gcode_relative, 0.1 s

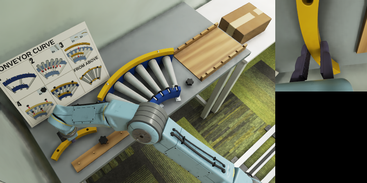R 637 327 23, -1 7 -100, -100 -1 1, 19. Base. Camera 194 335 993, 40 -32 -86, -62 -78 0

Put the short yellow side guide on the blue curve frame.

G91 G1 X-2.5 Y-8.1 Z21.0 A0.0 B0.0 C0.0 S0.0
